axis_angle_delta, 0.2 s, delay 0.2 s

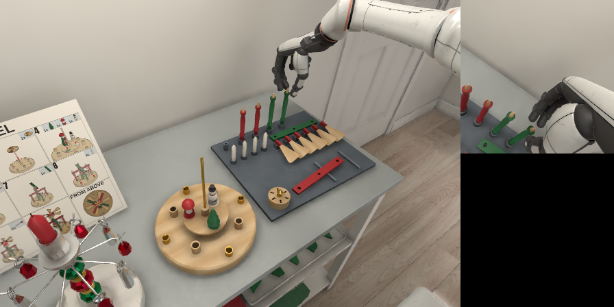R 765 -180 173, 0 0 -100, 100 0 0, 26, tips 21 43 177, 33 90 178, 9 90 178, -14 57 93, -30 55 84. Base. Camera 188 417 644, 61 -40 -68, -55 -84 1

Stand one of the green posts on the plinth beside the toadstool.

position: 0.0 0.1 -4.2; rotation: 0.11 -0.94 -0.33 0.1; gripper: 2.6; thumb: 0.0 0.0 0.0; index: 0.0 0.0 0.0; middle: 0.0 0.0 0.0; ring: 0.0 0.0 0.0; little: 0.0 0.0 0.0
base: 0.0 0.0 0.0
